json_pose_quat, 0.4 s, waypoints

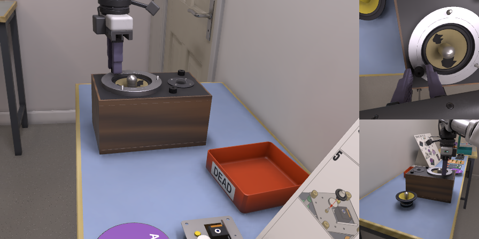R 633 -104 156, 1 -1 -100, -10 -100 1, 25. Base. Camera 323 -873 433, 49 75 -44, 86 -51 8
{"arm": {"position": [0.633, -0.104, 0.156], "rotation": [0.003, 0.999, -0.048, 0.005], "gripper": 0.025}, "base": [0.000, 0.000, 0.000]}

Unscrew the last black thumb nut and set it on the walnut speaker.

{"arm": {"rotation": [0.003, 0.997, -0.080, 0.005], "gripper": 0.009}}
